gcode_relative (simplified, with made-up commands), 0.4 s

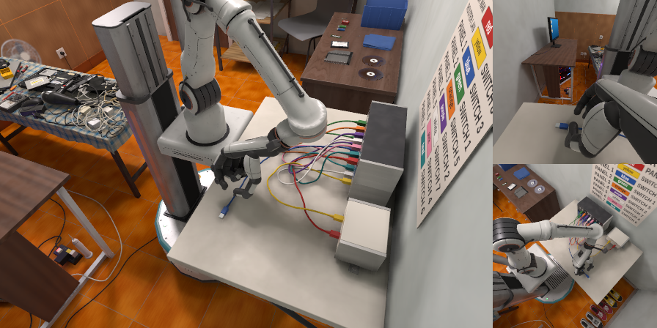R 303 -308 61, -14 -50 -86, -97 26 1, 8, tips 24 46 155, 25 88 157, 9 62 105, -14 57 94, -31 55 84. Base. Camera 557 -735 698, -29 62 -73, 93 37 -5

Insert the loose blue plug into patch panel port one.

G91 G1 X-4.6 Y-6.6 Z-31.4 A0.1 B-0.4 C-1.7 S7.8
